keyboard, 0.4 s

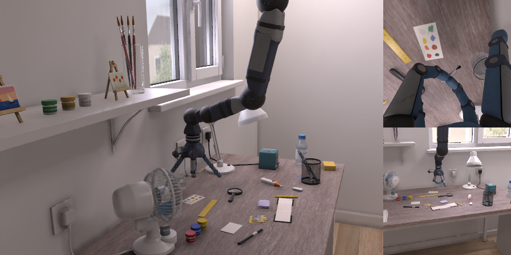R -6 527 1523, 0 100 0, 7 0 100, 0, tips 0 -7 132, 104 0 138, 0 7 132, -104 0 138. Base. Camera 599, -1 20 98, 100 3 0

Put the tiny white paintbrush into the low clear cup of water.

> a11 r2 w16 i5 q15 l3
